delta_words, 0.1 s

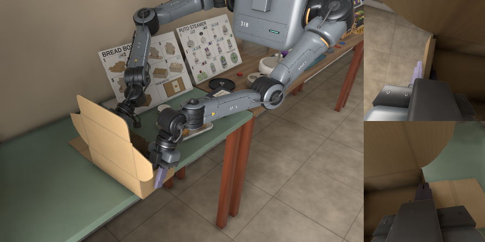R -272 656 837, -52 54 -66, -78 0 62, 2. L -73 693 684, -24 93 -29, -76 0 65, 14. Camera 1520, 1 56 83, 100 -1 0

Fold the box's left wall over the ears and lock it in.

R right 4 down 5 away 1 ccw 1 close 2 L right 1 down 15 away 2 tipaway 1 close 3
